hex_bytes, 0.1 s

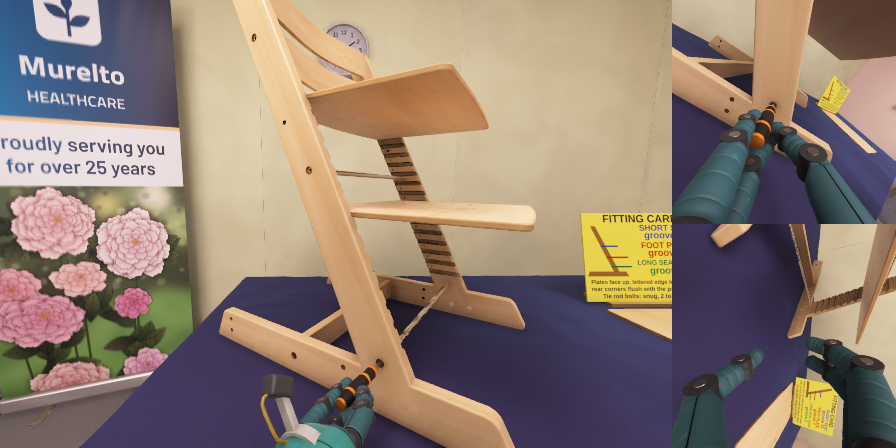R 422 141 247, -17 49 85, -11 -87 48, 46, tips 0 -32 145, 12 31 147, -12 32 146. L 36 256 315, 53 9 84, 76 -50 -43, 0, tips 0 -8 148, 12 -35 158, -12 -10 156. Base. Head 5 7. Camera 363, 0 13 99, 100 0 0

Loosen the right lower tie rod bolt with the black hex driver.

800800800800800800A2180080080080080080080080080080B7FF7FD7EF7FD7BFFFF800800800800800800800800800800800800800800
